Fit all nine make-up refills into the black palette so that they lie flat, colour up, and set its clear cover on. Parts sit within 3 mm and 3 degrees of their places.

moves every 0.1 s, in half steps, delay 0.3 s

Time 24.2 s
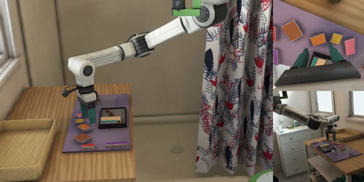C523 R437684612500600500441500581067e497617666

hold
hold
R502514500500502500500
R502526500500504500500
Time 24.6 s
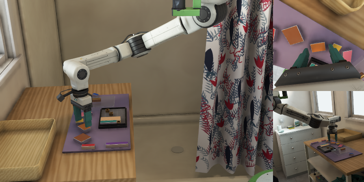C523 R434686611500600500435500576067e496617665

R502526498
R500516500
hold
hold
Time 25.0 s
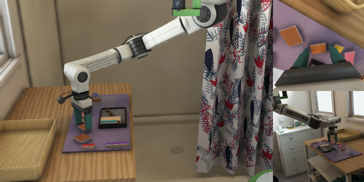C523 R434690611500600500437500577067e497618663

R500500500500500500494
hold
hold
R502498500
R502498500500500500494
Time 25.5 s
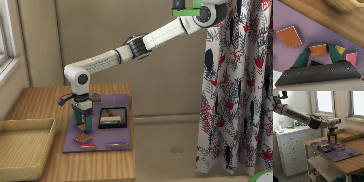C523 R434691611500600500436500577067e497619663

hold
R500500500500500500494
hold
R500500500500500500494
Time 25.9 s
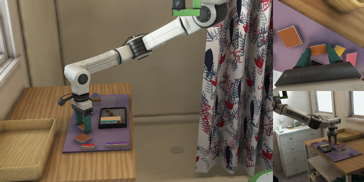C523 R434690611500600500436500577055e497619663

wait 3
R500474500e501498504
R502450502500498500500
R510444508498488500500
R520454518500476500500
